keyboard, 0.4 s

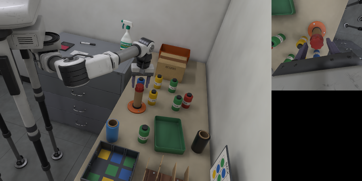R 85 582 797, 0 100 -1, -99 0 -12, 63. Base. Camera 742, 7 61 79, 99 -11 0

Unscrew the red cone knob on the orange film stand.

> f9 x5
